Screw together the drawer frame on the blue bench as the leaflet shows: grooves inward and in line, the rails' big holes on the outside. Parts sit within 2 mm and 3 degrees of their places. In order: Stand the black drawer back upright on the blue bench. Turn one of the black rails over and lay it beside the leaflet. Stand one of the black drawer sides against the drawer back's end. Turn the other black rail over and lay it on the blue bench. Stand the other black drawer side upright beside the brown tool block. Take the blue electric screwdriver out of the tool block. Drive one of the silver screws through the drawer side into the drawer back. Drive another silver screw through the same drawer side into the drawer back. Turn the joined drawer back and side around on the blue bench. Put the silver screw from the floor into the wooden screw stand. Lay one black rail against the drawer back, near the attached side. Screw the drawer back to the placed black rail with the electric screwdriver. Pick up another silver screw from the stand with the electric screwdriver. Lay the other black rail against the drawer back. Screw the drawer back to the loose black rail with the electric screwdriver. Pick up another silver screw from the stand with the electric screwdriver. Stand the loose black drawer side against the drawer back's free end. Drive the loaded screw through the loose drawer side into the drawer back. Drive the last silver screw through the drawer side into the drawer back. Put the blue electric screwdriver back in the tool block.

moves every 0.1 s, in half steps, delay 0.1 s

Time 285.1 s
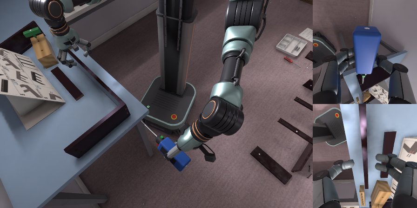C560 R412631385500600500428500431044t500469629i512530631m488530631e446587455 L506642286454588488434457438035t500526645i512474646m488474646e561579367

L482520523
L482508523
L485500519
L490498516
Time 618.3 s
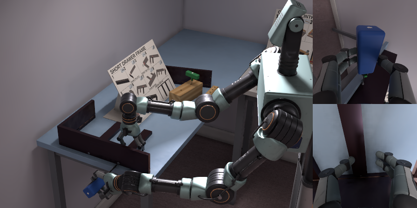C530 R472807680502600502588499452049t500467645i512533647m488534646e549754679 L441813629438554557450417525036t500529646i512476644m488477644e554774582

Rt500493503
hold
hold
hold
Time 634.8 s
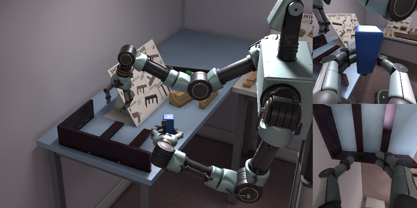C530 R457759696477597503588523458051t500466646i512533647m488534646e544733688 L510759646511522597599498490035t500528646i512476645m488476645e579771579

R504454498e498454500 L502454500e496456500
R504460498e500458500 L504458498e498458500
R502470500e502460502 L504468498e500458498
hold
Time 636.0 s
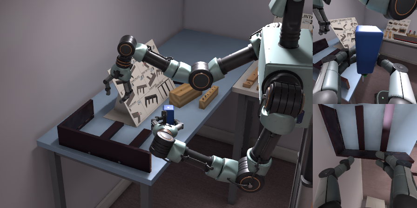C530 R457749697477597504588523458051t500466646i512533647m488534646e544722689 L510750647511522597599498489035t500528646i512476645m488476645e580760580

B499467485
B498458480
B498450477
B497444474
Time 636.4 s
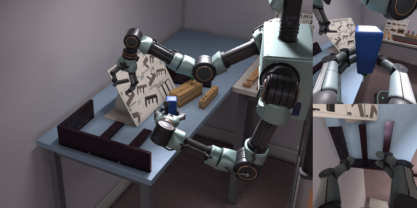C530 R463750720477597505586523454051t500466646i512533647m488534646e549722705 L514750667516522596599498484035t500528646i512476645m488476645e580760594

B497438472
B497433469
B497430468
B496427466
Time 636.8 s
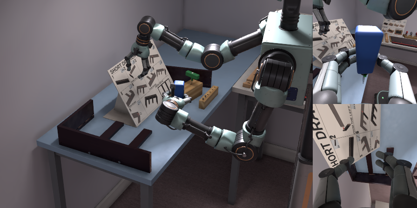C530 R477749758477597507582523447051t500466646i512533647m488534646e561722734 L523750701524522595597498476035t500528646i512476645m488476645e583760622

B496428467
B496427466
B497431468
B497433468
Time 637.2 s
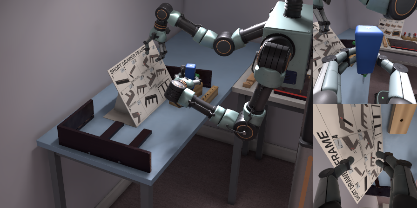C530 R498750802478597508576522439051t500466646i512533647m488534646e579722769 L538750741533522592594498467035t500528646i512476645m488476645e589760655

B497439471
B497442473
B497449477
B498457480
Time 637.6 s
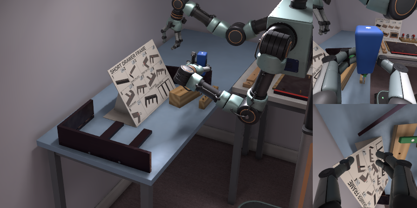C530 R518750837479597510571522433051t500466646i512533647m488534646e597722798 L553750773540522589591498459035t500528646i512476645m488476645e598760684

B499466484
B500475488
B500484493
hold
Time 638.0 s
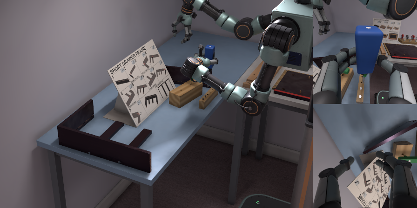C530 R530750855479597511568522430051t500466646i512533647m488534646e608722814 L562749789544522587589498455035t500528646i512476645m488476645e603760700

hold
hold
hold
hold
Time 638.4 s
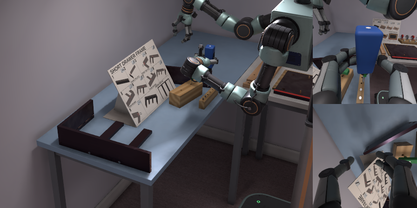C530 R530749854479597511568523430051t500466646i512533647m488534646e609722816 L562750789544522587589498455035t500528646i512476645m488476645e604760702

hold
hold
hold
Lt500461482i500533483m500534482
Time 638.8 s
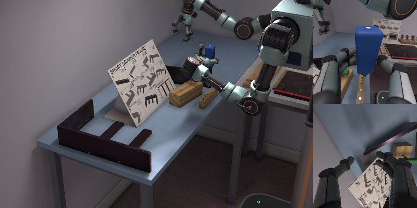C530 R530750855479597511568522430051t500466646i512533647m488534646e609722816 L562750789544522587589498455035t500528646i512476645m488476645e604760702

hold
hold
L498498496
L492502494
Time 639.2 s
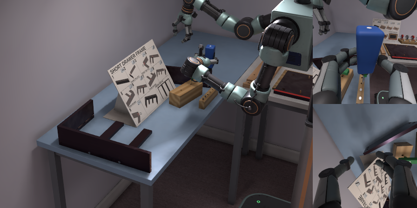C530 R530750855479597511568523430051t500466646i512533647m488534646e609722816 L562750789544522587589498455035t500529646i512476644m488477644e604760702

L488512492
L488520492
L494526494
L498528498
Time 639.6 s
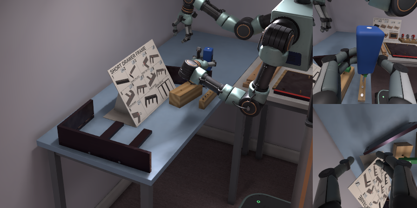C530 R530750855479597511568522430051t500466646i512533647m488534646e609722816 L560753788544522587589498455035t500529646i512477644m488477644e602760700

L502526498
L502516498
L502506498
L502500500
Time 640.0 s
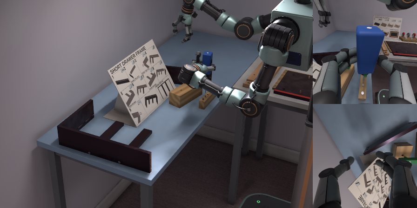C530 R530750855479597511568523430051t500466646i512533647m488534646e609722816 L559758788544522587589498455035t500529646i512477644m488477644e602760698

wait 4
L502496498
hold
L502496496
hold
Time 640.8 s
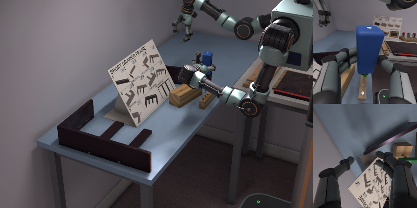C530 R530750855479597511568522430051t500466646i512533647m488534646e609722816 L559758788544522587589498455035t500529646i512477644m488477644e602760699

L502496498
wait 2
L502500500
L504502500500500502500
L506506500500498502500
